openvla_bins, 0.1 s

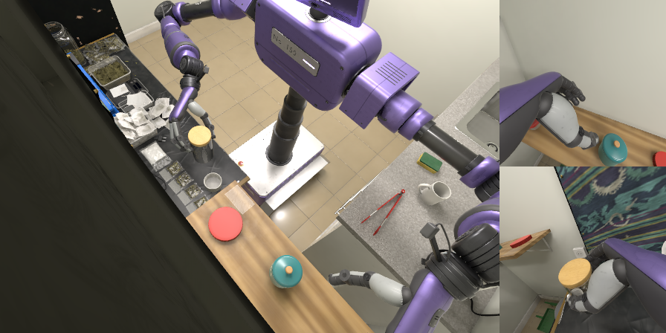R -224 -115 1223, 48 84 26, -77 54 -33, 92, tips 26 22 218, 36 140 219, 6 141 219, -22 134 213, -48 137 191. L 207 347 651, -67 21 71, 20 -87 45, 112, tips 26 -13 218, 37 -151 220, 7 -151 219, -22 -152 213, -49 -156 191. Camera 1290, 6 -45 -89

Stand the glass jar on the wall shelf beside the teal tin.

128 128 128 128 128 128 117 128 128 128 128 128 128 128 128 128 128 128 128 128 128 128 129 128 127 128 126 127 170 128 128 128 128 128 128 128 128 128 128 128 128 128 128 128
